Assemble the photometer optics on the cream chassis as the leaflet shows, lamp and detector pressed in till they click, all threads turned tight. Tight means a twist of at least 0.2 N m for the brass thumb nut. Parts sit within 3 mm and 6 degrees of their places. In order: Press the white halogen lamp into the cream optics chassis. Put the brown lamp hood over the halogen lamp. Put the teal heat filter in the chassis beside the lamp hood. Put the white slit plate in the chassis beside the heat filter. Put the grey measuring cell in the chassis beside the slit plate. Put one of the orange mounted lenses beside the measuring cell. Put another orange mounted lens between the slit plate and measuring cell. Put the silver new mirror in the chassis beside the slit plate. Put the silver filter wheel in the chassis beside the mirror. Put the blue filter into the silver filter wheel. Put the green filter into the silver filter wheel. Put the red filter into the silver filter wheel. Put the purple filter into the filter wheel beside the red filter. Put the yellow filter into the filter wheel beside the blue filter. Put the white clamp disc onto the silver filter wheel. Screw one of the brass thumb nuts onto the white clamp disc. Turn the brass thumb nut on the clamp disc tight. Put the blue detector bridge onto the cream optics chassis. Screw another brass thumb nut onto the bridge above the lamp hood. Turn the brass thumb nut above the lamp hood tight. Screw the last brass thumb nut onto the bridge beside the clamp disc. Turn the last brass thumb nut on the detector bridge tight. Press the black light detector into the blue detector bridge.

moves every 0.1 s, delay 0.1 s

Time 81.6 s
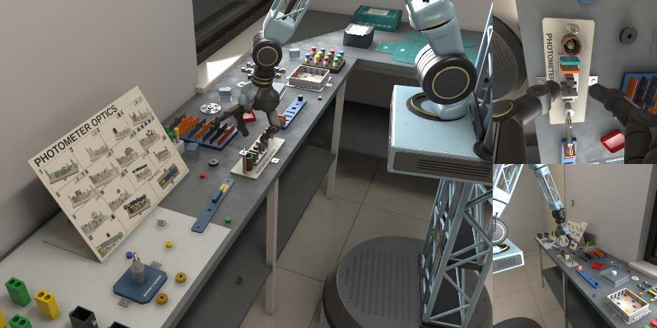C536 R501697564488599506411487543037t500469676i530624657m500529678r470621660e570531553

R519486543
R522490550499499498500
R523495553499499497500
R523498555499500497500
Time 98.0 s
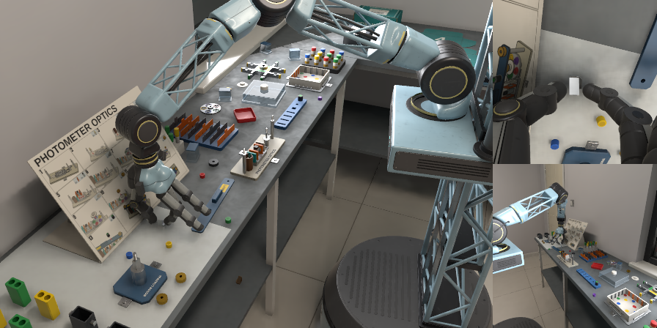C536 R436718491507600497596493475020t500477676i530622659m500521678r470622659e511596559

Rt500505500i500503497m500495500
Rt500506500m500495500
Rt500501500m500499500
Rt500504498i500502498m500494497r500502498
Rt500507497i500499501m500488495r500498501
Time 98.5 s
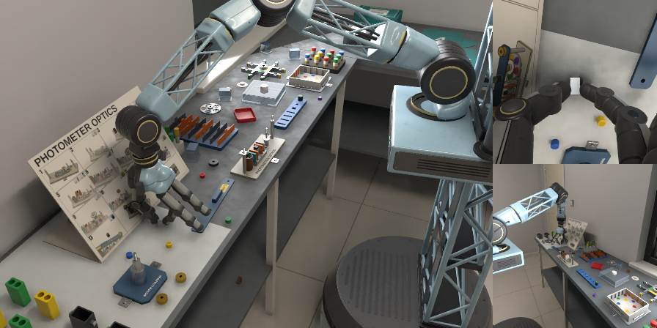C536 R436718491507600497596493475010t500483677i530621660m500516679r470621660e511596559

Rt500509496i500495504m500485494r500494505
R500495500t500509496i500493506r500493506
R500489500t500510496i500492506r500494504
R500481500i500493505r500495503
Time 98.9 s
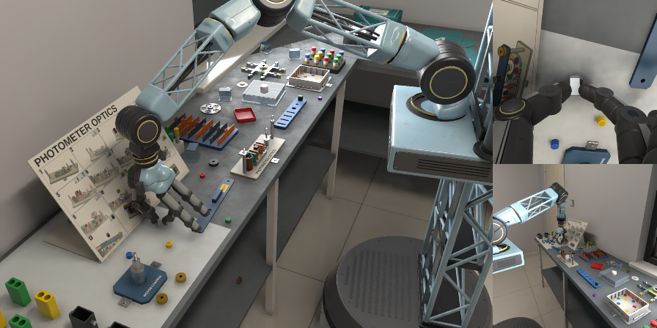C536 R436718491507600497596493475008t500484676i530616664m500515678r470614666e511596559

R501476500i500495503r500495503
R501468500r500493504
R501462502i500501499r500492505
R505463507
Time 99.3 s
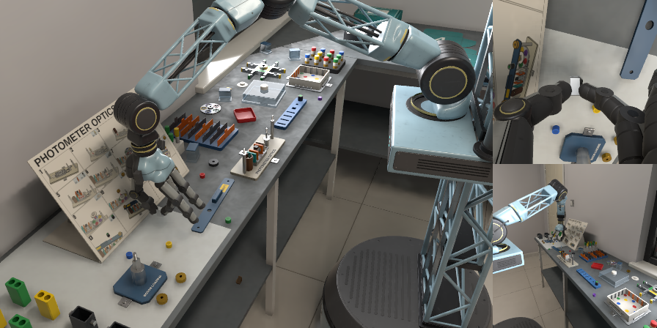C536 R437710491507600497597493475008t500484676i530605672m500515678r470609669e513590560

R509468513500502500500r500495503
R517474521500510500500
R522479527500518499500e522470522
R525485531500527499500e524469521
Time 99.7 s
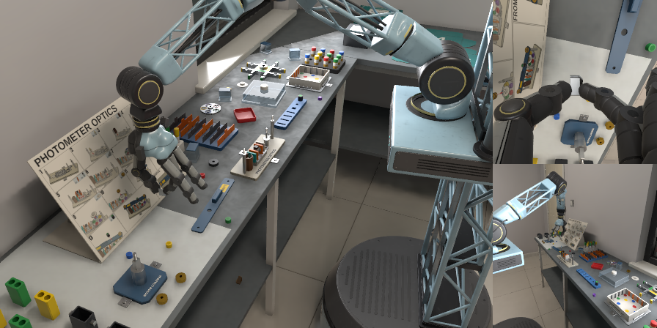C536 R440694496506600497595493469008t500484676i530603673m500515678r470600674e520579564

R525490531500534499500e526468517
R525494530500537499500e527468512
R525496530500537500500e527469509
R525499531500536500500
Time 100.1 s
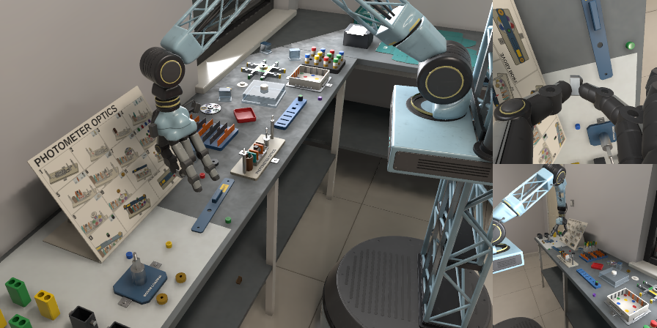C536 R451689509504600494571493430008t500484676i530603674m500515678r470600675e531565571

R526499531500536499500
R525499531500536499500
R525499531500537499500
R525499531500537499500
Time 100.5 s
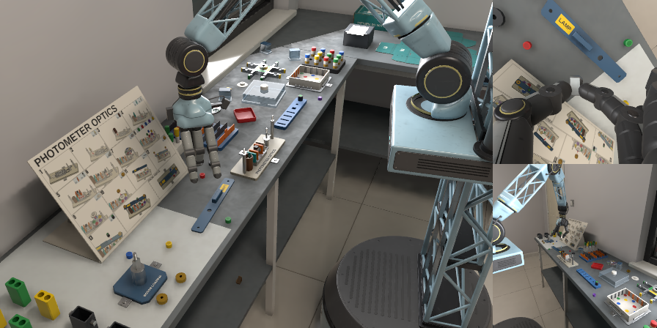C536 R461689522501600493526493404008t500484676i530603674m500515678r470600675e543553573

R525500530501536499500
R525500530501536499500
R525499530500536500500
R526499530500536500500
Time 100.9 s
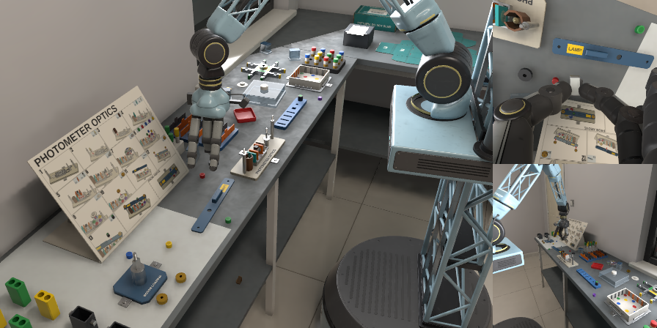C536 R472689535498600494472493404008t500484676i530603674m500515678r470600675e554543571

R526499530500536499500
R525500529500537499500
R525500530500537499500
R525500530501536500500
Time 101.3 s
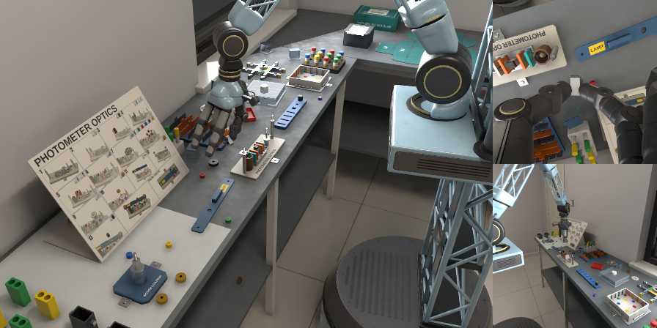C536 R483689547495600495427493432008t500484676i530603674m500515678r470600675e564536568

R525499530501536500500
R525499530500536499500
R525500530500536499500
R525501530500536499500
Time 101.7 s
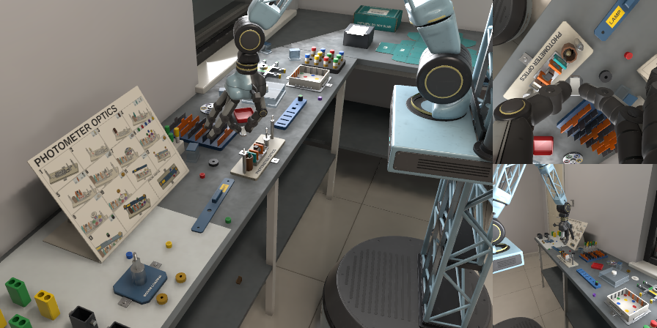C536 R493689560493600498402493480008t500484676i530603674m500515678r470600675e572531564

R524502529500535500500
R523509527500530500500
R520516524501523499500
R515525519501514499500
